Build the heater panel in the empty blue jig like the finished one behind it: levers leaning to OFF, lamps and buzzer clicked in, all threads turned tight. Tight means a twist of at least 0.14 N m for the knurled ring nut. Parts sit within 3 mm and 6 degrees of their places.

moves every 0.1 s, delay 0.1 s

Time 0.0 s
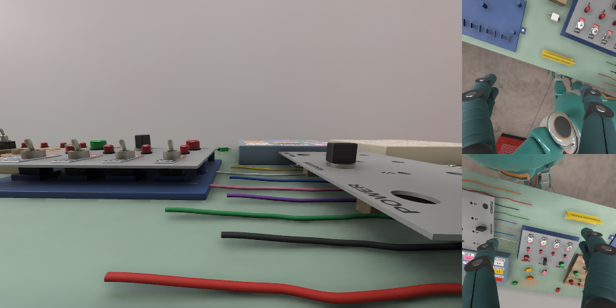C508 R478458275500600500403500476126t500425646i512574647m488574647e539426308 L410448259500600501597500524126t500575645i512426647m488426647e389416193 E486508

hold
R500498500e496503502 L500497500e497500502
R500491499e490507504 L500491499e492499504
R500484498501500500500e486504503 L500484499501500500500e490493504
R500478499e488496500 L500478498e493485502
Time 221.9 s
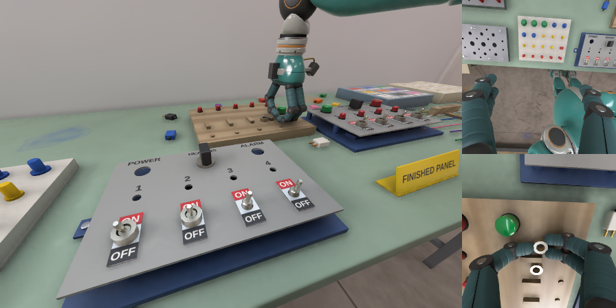C533 R531541353500600500539500408013t500484629i512514631m488515631e587477305 L409448250500600501595500530126t500575645i512426647m488426647e396408179 E482533

Rt500497500i500495500m500501500
R500501500t500499499i500499499m500499499
Rt500502498i500499498m500498498
Ri500500499
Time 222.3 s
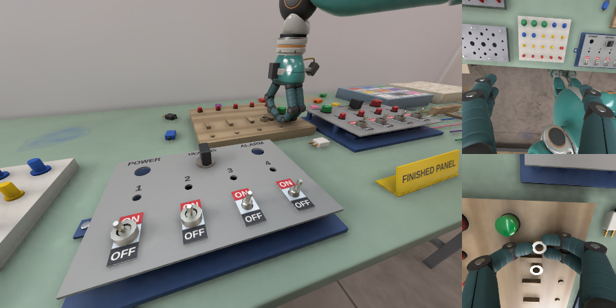C533 R531541353500600500539500408013t500483629i512512631m488514630e587477305 L409448250500600501595500530126t500575645i512426647m488426647e396408179 E482533

R500501500t500502500m500498500
R500501500t500502500i500499500m500498500
R500502500
Rt500503499m500497499
Ri500498499
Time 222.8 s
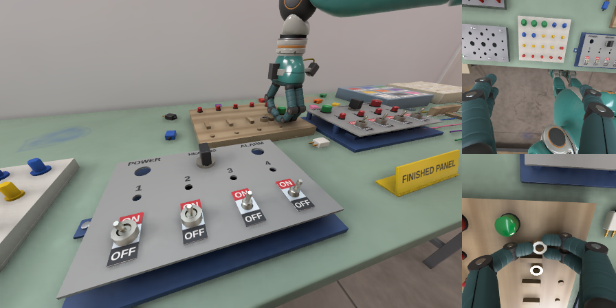C533 R531541353500600500539500408012t500484629i512512630m488514630e587477305 L409448250500600501595500530126t500575645i512426647m488426647e396408179 E482533

R500501500
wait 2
R500496500
R500490500
R500480501
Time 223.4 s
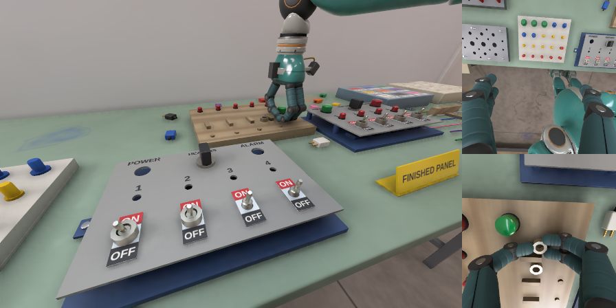C533 R531539353500600500539500408012t500484629i512512630m488514631e587477305 L409448251500600501595500530126t500575645i512426647m488426647e396408179 E482533

R499471500i500499500
R499464498500499500500t500502500
R499463495500498500500
R495467486500494500500i500498499
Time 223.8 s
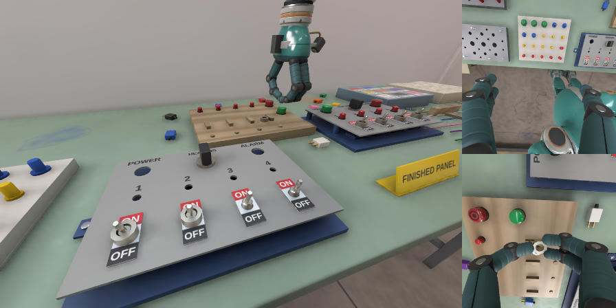C533 R530525352500600500541501409012t500484630i512513631m488514631e588470305 L409447250500600501595500530126t500575645i512426647m488426647e396408179 E482533

R491475475499489500500
R487485463499483500500
R482492453500478500500t500502499
R480498447500476500500e504497498
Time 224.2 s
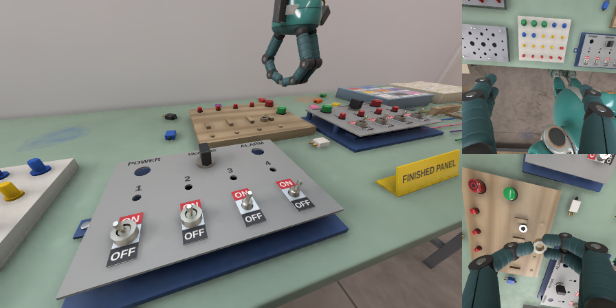C533 R524517336500600501562501421012t500484630i512513631m488514631e591467304 L409448250500600501595500530126t500575645i512426647m488426647e396408179 E482533

R479500444499474500500t500503498m500496498
R478500442499473500500
R478501442499474500500
R479500443499475500500t500502499
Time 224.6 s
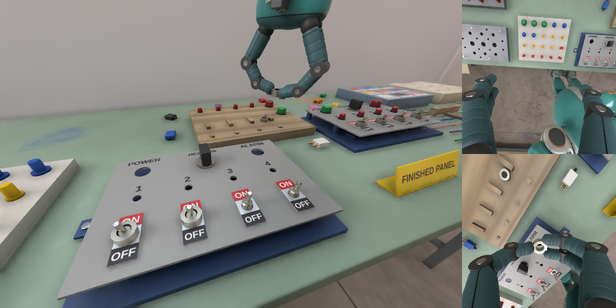C533 R515517311500600500587500451011t500485629i512513631m488514631e589468305 L408448250500600501595500530126t500575645i512426647m488426647e396408179 E482533

R479500443499474500500
R480502445500475500500
R481505449500477500500
R485512461499483500500
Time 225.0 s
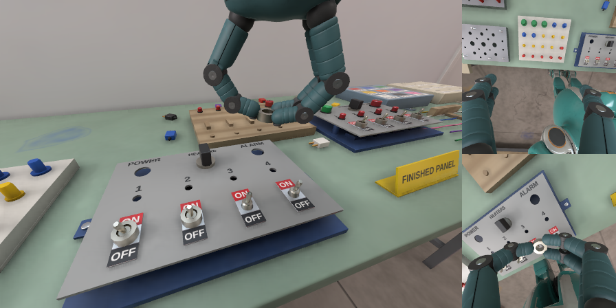C533 R507518287500600501599500487012t500484629i512512631m488514631e577470308 L409448250500600501595500530126t500575645i512426647m488426647e396408179 E482533

R490519473499488500500
R495523485499493500500
R498523494
R499519499
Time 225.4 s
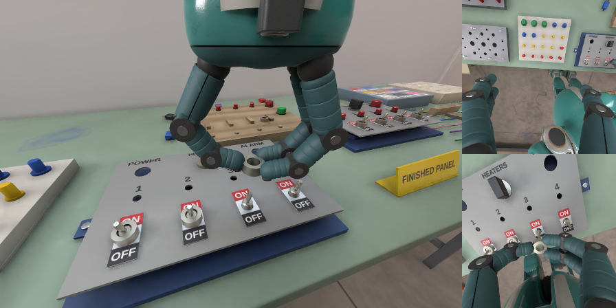C533 R504527279500600500600500499012t500484629i512512631m488514631e572477309 L409448250500600501595500530126t500575645i512426647m488426647e396408179 E482533

R500513501
hold
hold
R500500500
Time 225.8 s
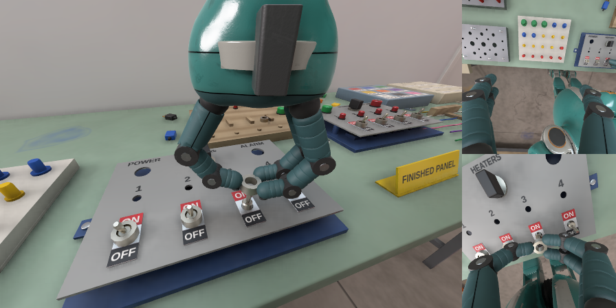C533 R504531280500600500600500499012t500484629i512512631m488514631e572479308 L409448250500600501595500530126t500575645i512426647m488426647e396408179 E482533

hold
R500500500500499500500
R500501499500495499500
R500502499500490498500
R500502499500486497500
R499503499500485496500
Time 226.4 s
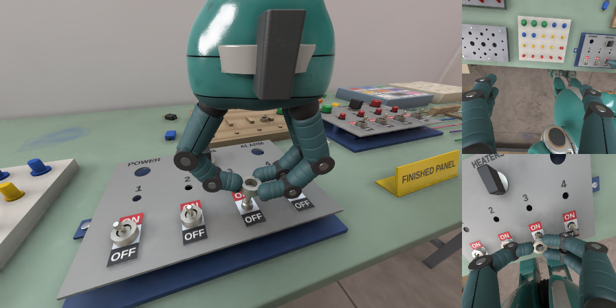C533 R504531279502600500600498510012t500484629i512512631m488514631e571478309 L409448250500600501595500530126t500575645i512426647m488426647e396408179 E482533

R499506500500489497500
R500508500500495499500t500502500m500495497
R500508501
R500507501
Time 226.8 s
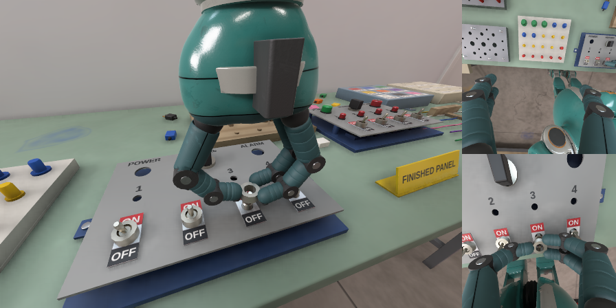C533 R504534279505600500597495523012t500484629i512512631m488513631e569480309 L409448250500600501595500530126t500575645i512426647m488426647e396408179 E482533

R500507501
R500506501
R499504501
R500504501
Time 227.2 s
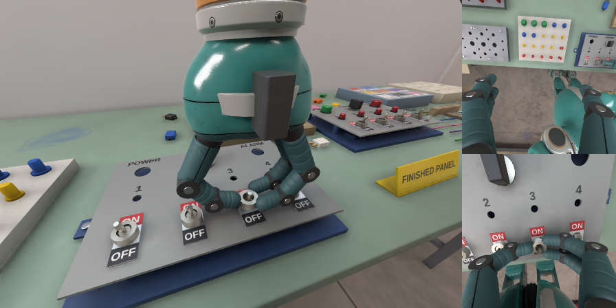C533 R504536280505600500597495523012t500484629i512512631m488513630e569481308 L409448250500600501595500530126t500575645i512426647m488426647e396408179 E482533

hold
hold
R500501500500512500500
R500501500500526500500
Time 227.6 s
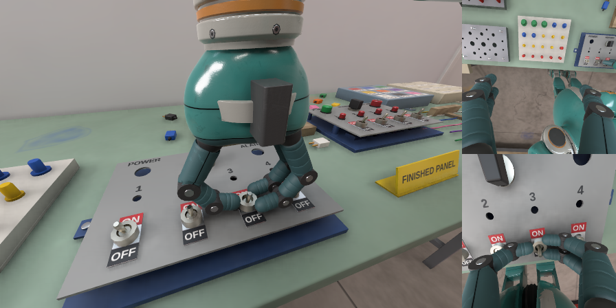C533 R504537280505600500598495520011t500484630i512512631m488513630e570482308 L409448250500600501595500530126t500575645i512426647m488426647e396408179 E482533

R500501500499541500500
R500501501499553500500
R501501501500558500500
R501501501500560500500
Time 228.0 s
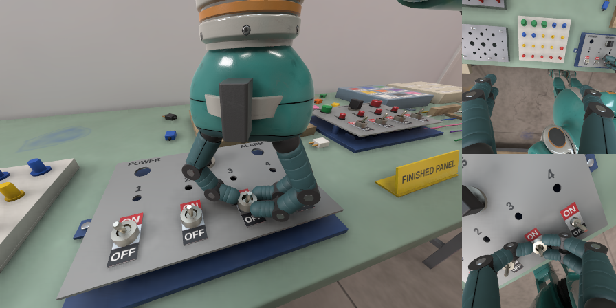C533 R504537280504600497594495466012t500484629i512512631m488513630e571484308 L409448250500600501595500530126t500575645i512426647m488426647e396408179 E482533

R501501500500560500500
R501501500500560500500
R501501500500559501500
R501501500500560501500
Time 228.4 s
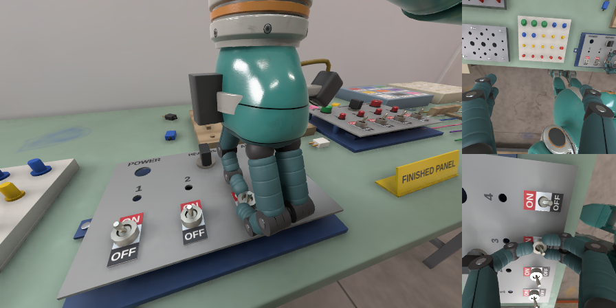C533 R504537280500600495521495402012t500484629i512512630m488513630e575488306 L409448250500600501595500530126t500575645i512426647m488426647e396408179 E482533

R501500500500560500500e506506498
R502500500499559500500
R501501500499559500500
R501501499500560500500
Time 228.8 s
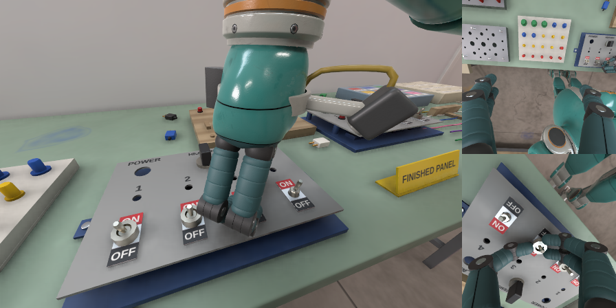C533 R504537280495600497437494422012t500484629i512512631m488513630e577492305 L408448250500600501595500530126t500575645i512426647m488426647e396408179 E482533

R501500499500559500500
R501500499500559500500
R501501499500560500500
R501500499500558501500
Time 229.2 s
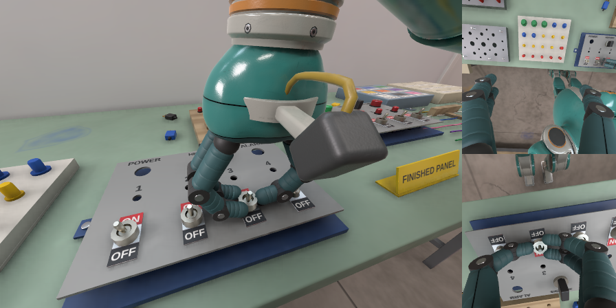C533 R504537280495600502400495501012t500484629i512513631m488514630e575497303 L408448250500600501595500530126t500575645i512426647m488426647e396408179 E482533

R500500499500558501500e493510497
R500501499499557500500e493499502
R500500499499556500500e494485507
R500500499500556500500e495476510
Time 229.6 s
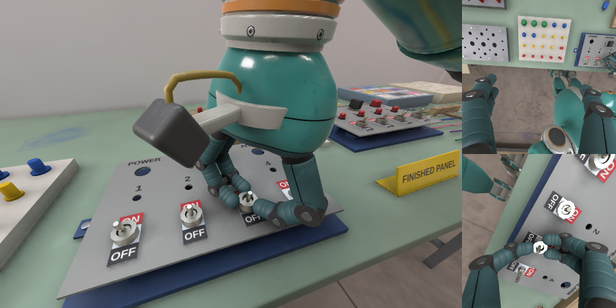C533 R504537280498600505436495577012t500484629i512513631m488514630e572497304 L409448250500600501595500530126t500575645i512426647m488426647e396408179 E482533

R500500499500556500500e495471510
R500500500500556501500e495470510
R500500500500557501500e496480506
R500500500499559500500
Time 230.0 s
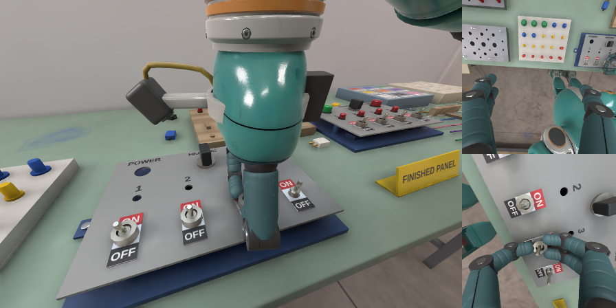C533 R504537280502600505516494599011t500484629i512513631m488513630e570486307 L409448250500600501595500530126t500575645i512426647m488426647e396408179 E482533

R500500500499550500500
R500501500500538500500m500496498
R500500499500522500500t500501500i500499500m500498499
R500500499500509500500t500499500i500501500m500501500
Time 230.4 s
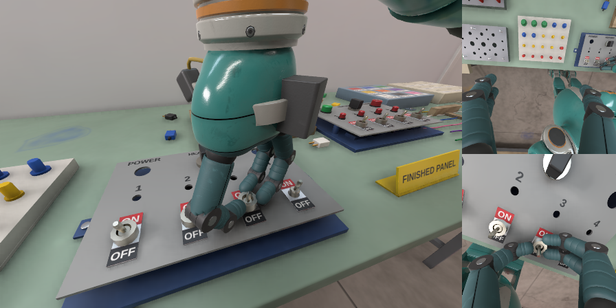C533 R504537280505600502574495567012t500484630i512513631m488513630e569488307 L409448250500600501595500530126t500575645i512426647m488426647e396408179 E482533

Rt500498500i500502500m500502500
Rt500497500i500503500m500503500
Rt500497500i500503500m500503500
hold
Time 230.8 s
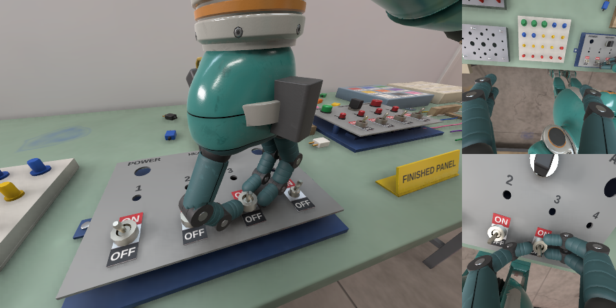C533 R504537280505600502576495565016t500482630i512515631m488515630e569489307 L409448250500600501595500530126t500575645i512426647m488426647e396408179 E482533

Ri500502500
Ri500501500
R500499500499491502500i500502500
R501499500498477505500t500501500i500501500e512494500
R501499500497462504500
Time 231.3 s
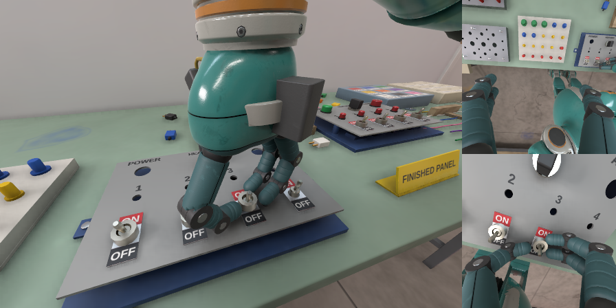C533 R504537280503600501569497572020t500480630i512518631m488517631e571488307 L408448250500600501595500530126t500575645i512426647m488426647e396408179 E482533

R501499500499449501500
R500500500500443500500m500501500
R500501500500441500500
R500500501500441500500
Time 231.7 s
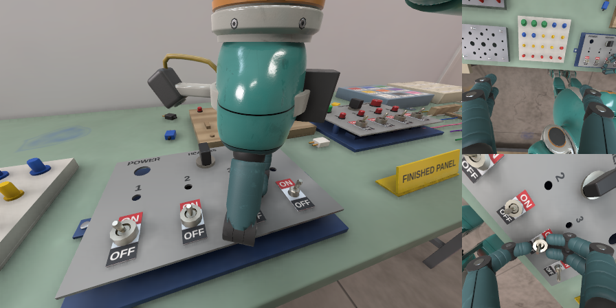C533 R504537279500600500499500600019t500481630i512518631m488518631e573484308 L408447250500600501595500530126t500575645i512426647m488426647e396408179 E482533

R501500501500441499500
R501500500500441499500
R500500500500441500500
R501500500500441500500
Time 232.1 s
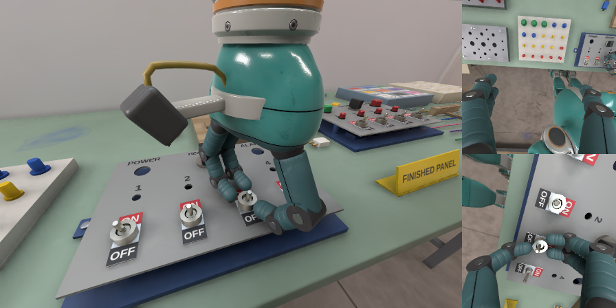C533 R504537280500600500422500562020t500481630i512518631m488518631e573480308 L408447250500600501595500530126t500575645i512426647m488426647e396408179 E482533

R501500501500440500500
R500500501500441500500
R500500501501441500500e499489501
R499500501501441500500
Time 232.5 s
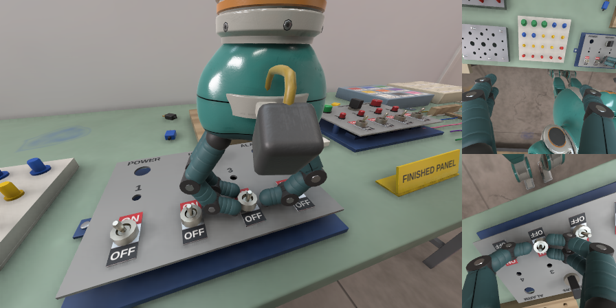C533 R504537280500600500403500477020t500481630i512518631m488518631e573476309 L409447250500600501595500530126t500575645i512426647m488426647e396408179 E482533

R499500501500440499500
R499500500500441499500
R500500500500441500500
R500500500500441500500
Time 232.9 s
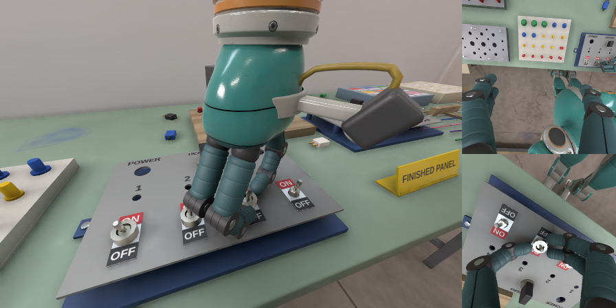C533 R504537280500600500457500410020t500481630i512518631m488518631e573473309 L408448250500600501595500530126t500575645i512426647m488426647e396408179 E482533

R499499500501441500500
R499500500501441499500
R500500500500441499500
R500500500500440500500
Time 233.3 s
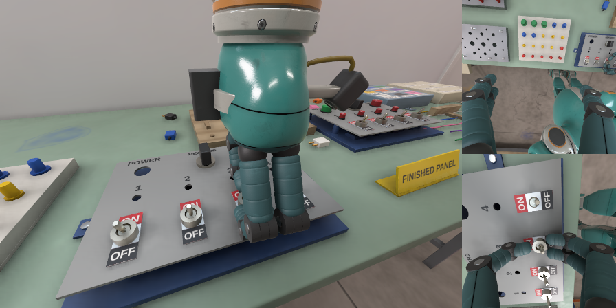C533 R504537280500600500533500406020t500481630i512518631m488518631e572471309 L409447250500600501595500530126t500575645i512426647m488426647e396408179 E482533

R499500500500441500500
R499500500501441499500
R500500499501441500500
R500500499500450500500
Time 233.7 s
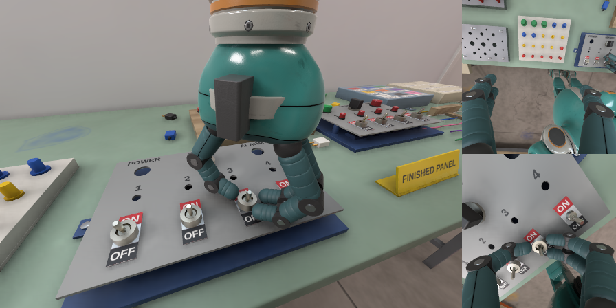C533 R504537280500600500598500479020t500481630i512518631m488518631e571468310 L408447250500600501595500530126t500575645i512426647m488426647e396408179 E482533

R500500500500461500500
R500500500500475500500
hold
hold
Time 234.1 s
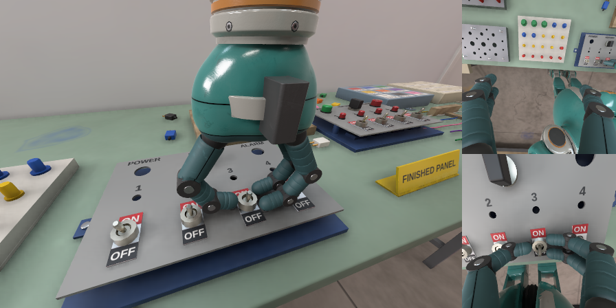C533 R504537280500600500596500528020t500481630i512518631m488518631e571468310 L409448250500600501595500530126t500575645i512426647m488426647e396408179 E482533

Rt500502500i500498500m500498500
Rt500505500i500494500m500495500
hold
Rt500499500i500494500m500495500
